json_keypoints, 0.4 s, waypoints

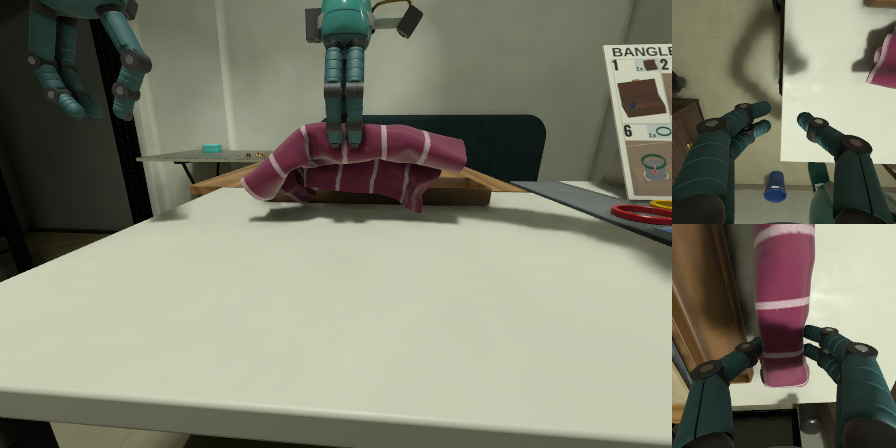R 571 -66 114, -1 -1 -100, -98 19 1, 38, tips 0 -28 145, 12 28 147, -12 27 146. L 564 208 144, -1 0 -100, -21 -98 0, 29, tips 0 23 146, 12 -22 147, -12 -22 146. Base. Head -6 18. Camera 182 -10 120, 95 -10 -31, -11 -99 0
{"right": {"points": [571.8, -64.8, 233.7, 599.1, -71.2, 113.5, 542.3, -60.1, 113.9], "thumb": [0.0, -27.5, 144.9], "index": [11.5, 27.5, 146.7], "middle": [-11.5, 27.4, 146.5]}, "left": {"points": [564.4, 208.1, 263.5, 558.5, 184.4, 143.5, 568.7, 232.0, 143.5], "thumb": [0.0, 23.5, 145.6], "index": [11.5, -22.3, 146.6], "middle": [-11.5, -22.2, 146.3]}, "base": [0.0, 0.0, 0.000], "head": [-0.109, 0.313]}

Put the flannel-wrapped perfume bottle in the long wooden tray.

{"right": {"points": [655.7, -124.5, 256.1, 677.4, -128.9, 136.2, 635.5, -121.0, 136.0], "thumb": [0.0, -11.5, 140.0], "index": [11.5, 14.4, 143.5], "middle": [-11.5, 15.4, 143.5]}, "left": {"points": [564.3, 208.2, 263.5, 558.5, 184.4, 143.5, 568.7, 232.0, 143.5], "thumb": [0.0, 23.4, 145.6], "index": [11.5, -23.1, 146.6], "middle": [-11.5, -22.7, 146.6]}, "base": [0.1, 0.0, 0.000]}
